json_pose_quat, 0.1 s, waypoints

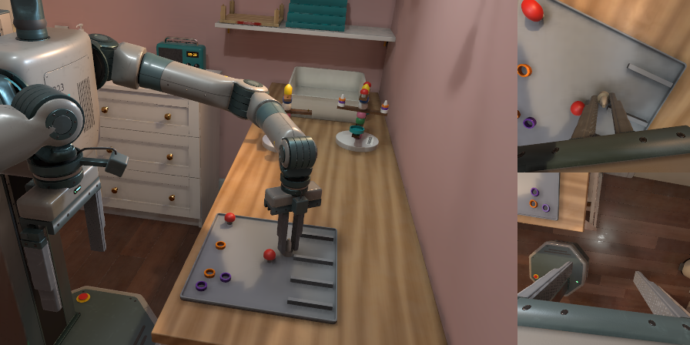R 343 -410 226, 0 0 -100, 0 -100 0, 128. L 656 -14 30, 0 0 -100, 85 53 0, 25. Base. Camera 685 -894 698, -11 88 -47, 99 16 5
{"right": {"position": [0.343, -0.410, 0.226], "rotation": [0.000, -1.000, 0.000, 0.001], "gripper": 0.128}, "left": {"position": [0.656, -0.014, 0.030], "rotation": [0.001, -0.485, -0.875, -0.001], "gripper": 0.025}, "base": [0.000, 0.000, 0.000]}

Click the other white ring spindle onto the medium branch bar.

{"right": {"position": [0.343, -0.411, 0.226]}, "left": {"rotation": [-0.001, -0.489, -0.873, 0.000], "gripper": 0.000}, "base": [0.000, -0.001, 0.000]}
